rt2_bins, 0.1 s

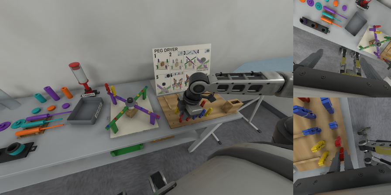R 297 -315 57, 0 0 -100, -98 19 0, 11. L 437 230 425, 0 0 -100, 0 -100 0, 110. Base. Head -24 45. Camera 114 -33 475, 65 -29 -71, -41 -91 0

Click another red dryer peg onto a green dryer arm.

0 129 128 138 128 128 128 254 128 128 128 128 128 128 0 128 128 128 128 128
